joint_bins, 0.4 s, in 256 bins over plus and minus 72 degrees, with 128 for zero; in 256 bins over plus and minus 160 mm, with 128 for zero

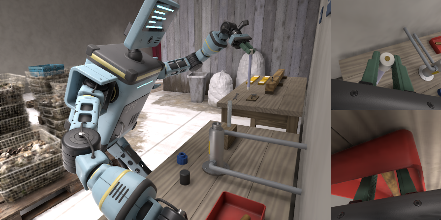R joints 93 61 -78 50 -58 65 88, 581 -521 24, 28 46 -84, -91 41 -8, 32. L joints 124 57 -53 83 -80 77 -14, 629 331 477, 61 -54 -58, -67 -75 -1, 21. Torso joints 360. Base. Camera 659 -931 566, -37 88 -31, 93 37 -5

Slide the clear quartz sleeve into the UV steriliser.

129 129 128 129 128 129 129 82 128 128 128 128 128 128 128 37 128 128 128 128
